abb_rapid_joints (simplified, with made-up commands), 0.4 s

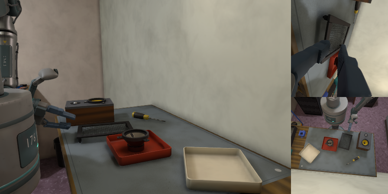R joints -95 65 138 81 -68 118, 235 289 881, 91 6 -40, 40 -1 92, 24. Torso joints 280. Base. Camera 365 -644 1140, 18 96 -19, 98 -19 -2
MoveAbsJ [-94.6,65.3,138.4,80.5,-68.3,117.7], v10, fine, tool0;
g_MoveTo 23.7;
Set_torso [279.9];
Set_base [0.0,0.0,0.0];

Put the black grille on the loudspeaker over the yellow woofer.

MoveAbsJ [-95.6,73.3,133.4,82.5,-71.5,118.6], v100, fine, tool0;
Set_base [0.0,0.1,0.0];
